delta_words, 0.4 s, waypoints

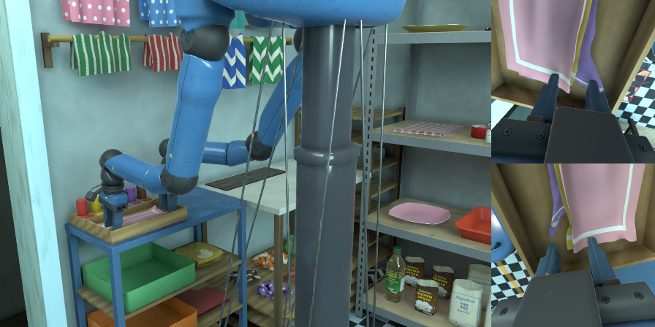R -285 556 1577, -10 99 9, -72 -14 67, 40. L -436 557 1415, -10 99 10, 72 14 -68, 40. Base. Camera 1323, 0 24 97, 100 1 0

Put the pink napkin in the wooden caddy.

R right 1 up 2 near 1 tipnear 3 tipright 4 L right 2 up 1 near 1 tipnear 3 tipright 4 B500500500
